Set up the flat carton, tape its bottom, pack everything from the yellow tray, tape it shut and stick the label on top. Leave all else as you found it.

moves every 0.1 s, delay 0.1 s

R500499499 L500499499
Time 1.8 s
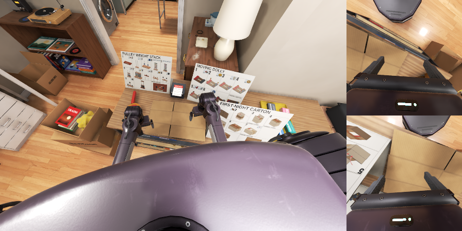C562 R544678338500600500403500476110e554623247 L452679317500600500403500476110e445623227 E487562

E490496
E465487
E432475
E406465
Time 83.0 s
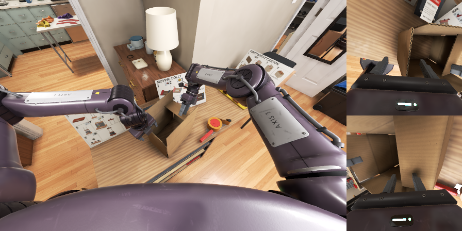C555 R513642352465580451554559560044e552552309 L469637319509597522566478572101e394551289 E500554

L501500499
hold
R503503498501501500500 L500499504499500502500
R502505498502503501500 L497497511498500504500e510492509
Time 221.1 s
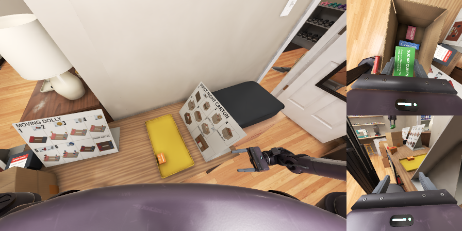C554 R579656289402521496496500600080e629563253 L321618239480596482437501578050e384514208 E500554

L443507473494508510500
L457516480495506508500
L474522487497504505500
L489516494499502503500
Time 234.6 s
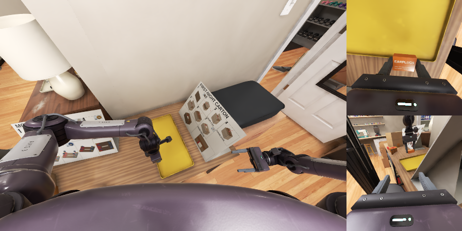C555 R579656289402521496496500600080e628562252 L471667300505599509538506408059e396577286 E500554

L449475500513499493500e440466443
L450479498513499493500e446466429
L452481497512499493500
L452482496512498493500
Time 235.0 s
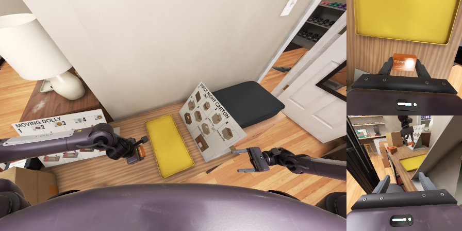C554 R579655289402521496496500600080e629562253 L451657300515595528541520411059e373562256 E500554

L450482494511498494500
L448481493512499494500
L444480491512498493500
L440479488511498493500
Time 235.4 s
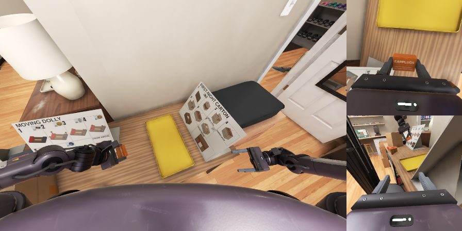C554 R579655289402521496496500600080e629563253 L428649297523587544546530417059e371543219 E500554

L439479485510498495500e523464443
L440480482508498496500e525473454
L441481480505498496500e523478465
L441482477503498497500e521481475
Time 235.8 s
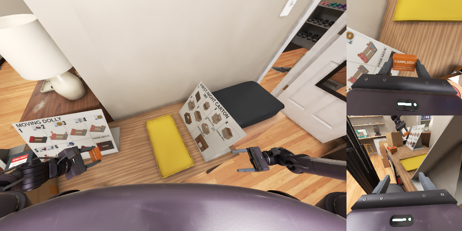C554 R579656289402521496496500600080e629563253 L401640290527579555551537422059e382530198 E500554

L442482475501498498500e518483482
L443482473499498499500e514485489
L444482472497498500500e510485495
L444484469494498501500e507481503
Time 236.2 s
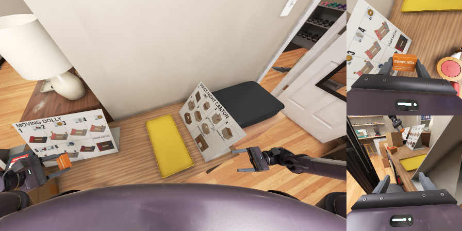C554 R579656289402521496496500600080e629563254 L376632278527579555554535423059e389523193 E500554

L445484468492499503500
L445485466490499504500
L445486464489498505500e499481520
L445486462488498505500e497480527
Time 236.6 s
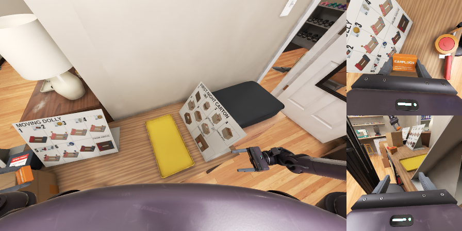C554 R579655289402521496496500600080e629563253 L351625263521588543554527420059e390514199 E500554

L446487461486498506500e495480534
L445489461485498507500e492485538
L445491460484499508500e490491541
L444494461484499508500e487500542
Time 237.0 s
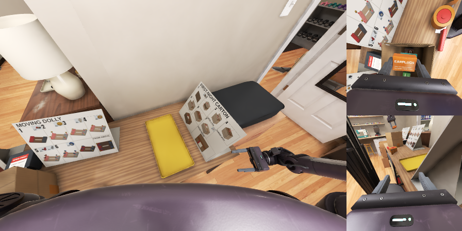C554 R579656289402521496496500600080e629563253 L327620245511597523554513417059e386507215 E500554

L444501461485498507500e482513540
L450510466486498507500
L464521477489499506500
L480524488494500504500
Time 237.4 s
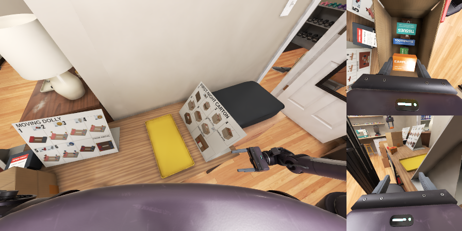C554 R580655289402521496496500600080e629563253 L306624231502600502555501416059e378516229 E500554

L493514494497500502500
hold
hold
hold
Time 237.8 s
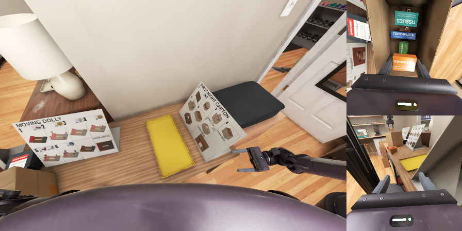C554 R580655289402521496496500600080e629563253 L304628230500600500555499416059e377519230 E500554

hold
hold
L501500500
hold
hold
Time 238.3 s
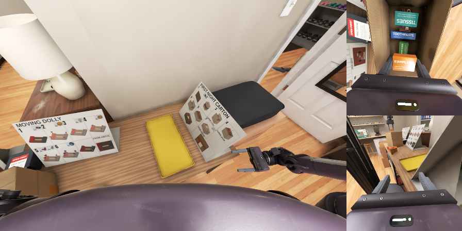C554 R580655289402521496496500600080e629563253 L304628231500600500555499416059e377519230 E500554

L500511499
L499524500
L498538500501500500500
L497547498
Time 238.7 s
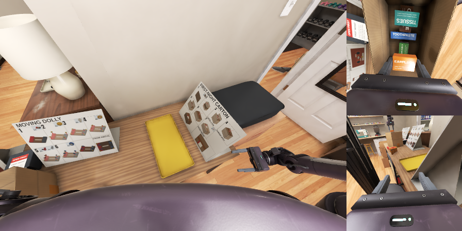C554 R579656289402521496496500600080e629563253 L303635231500600500555500416059e373526230 E500554

L497551497
L497550497500500501500
L498545497
L499537498
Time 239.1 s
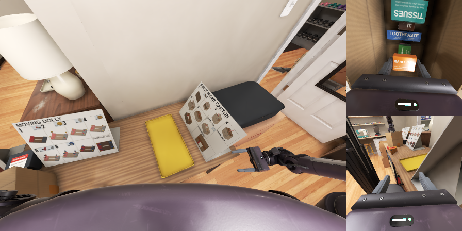C554 R580655289402521496496500600080e629563253 L302658230501600500555500416059e370545232 E500554

L499527499
L499518498
L500508498
hold
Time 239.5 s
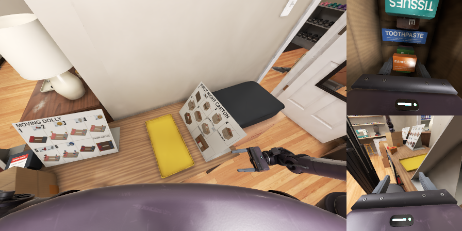C554 R580655289402521496496500600080e629563253 L302669230500600500555500416059e370555233 E500554

hold
hold
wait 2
L500498499
hold
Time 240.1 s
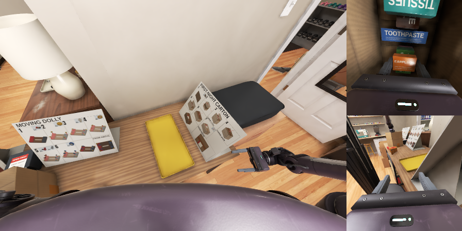C554 R580655289402521496496500600080e629563253 L302669229500600500555500416059e370555233 E500554

hold
L501499499
hold
R509498499500500500465 L501499499500500500523
R524495500
R537491502500501501500
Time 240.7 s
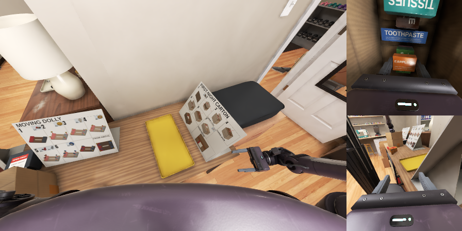C554 R582655289402521496496500600080e630563252 L302669229500600500555500416059e370554233 E500554

R545487506501503503500
R547483511501506503500 L500496499
R543476523503511499500 L500483499
R532468536504513496500 L500468498
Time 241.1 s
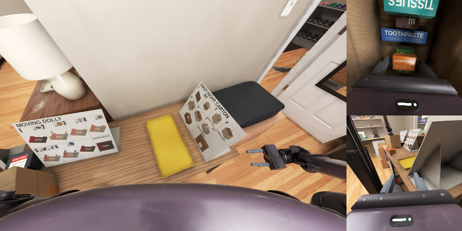C554 R601649294402519503503499600045e630564246 L302667229500600500555500416082e369551233 E500554

R513462543505510499500 L501453499
R495459545505505504500 L499447502
R481459543504500507500 L491453514
R471461540503498507500 L486466524
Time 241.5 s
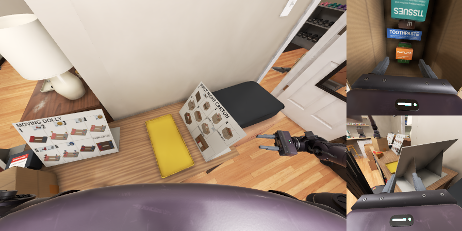C554 R605632313403517516515492599045e631560245 L300647231499600500555500416082e371535232 E500554

R467467534501497504500 L486479522
R466472528499497500500 L489488515
R466476526497500495500e499487509 L494493507
R466480526494505489500e501487502 L498496501
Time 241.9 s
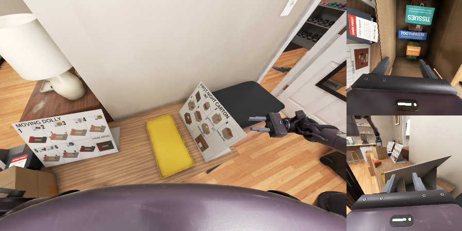C554 R590619327402514512511493599045e631557249 L295639239500600500555499416082e371535234 E500554

R465483524492508484500 L502499496
R460486526488511480500 L507501489
R455488529484515476500 L511502483
R453492529481517473500 L513502480
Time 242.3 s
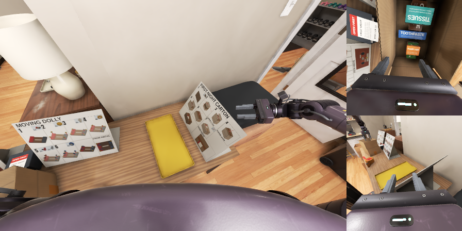C554 R572612339411541521525504597045e631553249 L297639236500600500555500416082e372533233 E500554

R454495527479517473500 L513501480
R454500526478517474500 L513501481
R455506525478516475500 L513502482
R457512522478514479500e452482577 L512502482e502493498
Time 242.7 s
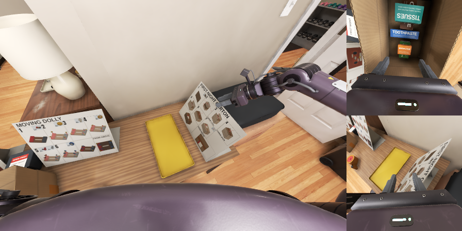C554 R551611352441579520552518583045e622549274 L302640228500600500555500416082e373528229 E500554

R460516519479511482500e440479571 L511501482
R466519517482509485500 L511498482
R473521513485507489500 L511492483
R484517508490504494500e455498528 L511486485
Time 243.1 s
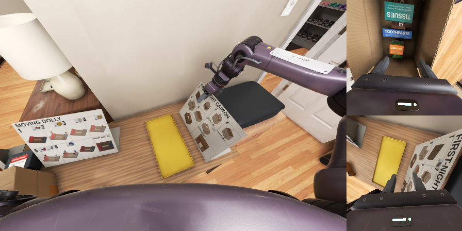C555 R534618360466594501570525567045e597543299 L307640221500600500555500416082e376524227 E500554

R495508503e480497511 L509482489
L505479494
R502499498501500500500 L500478501
L500476506500499500500
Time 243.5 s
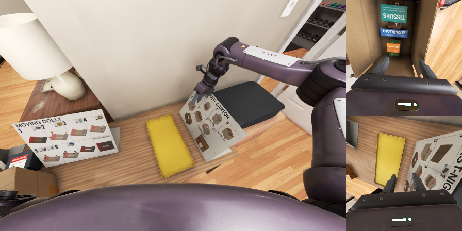C554 R532622361469595496572526564045e592543301 L310632218500600500555500416082e378518227 E500554

L505474509500498499500
R500500499 L508479508501498499500
L506489503
L503497499500499500500
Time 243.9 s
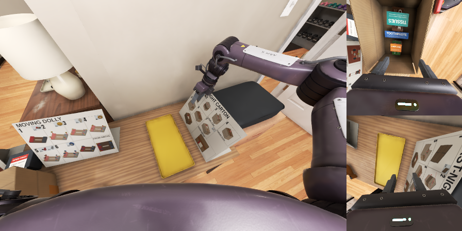C555 R531622361470595496572526564045e592543301 L311623221500600501557501418082e382511228 E500554

R501499498500500500500
hold
hold
hold
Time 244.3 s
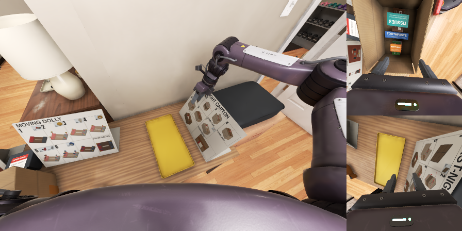C554 R531622361470595496572526564045e592543302 L311623221500600501557500418082e381511228 E500554

R503500499
L501498499
hold
L501499499
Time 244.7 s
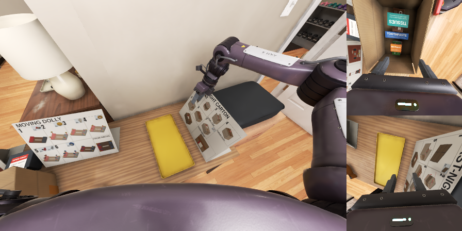C554 R532622361470595496572526564045e592543301 L311623221500600501557500418082e381511228 E500554

hold
L504499502
L521495516501496498500
L540491531502491496500
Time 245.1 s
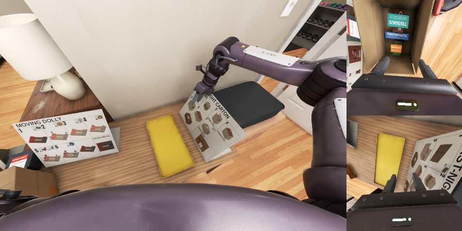C554 R532622362470595496572526564045e592543302 L315623224502600501559500420082e383509229 E500554

L550494538503488496500e519476500
L551500539503488495500e516482496
L550505539503488494500
L549508538503487493500
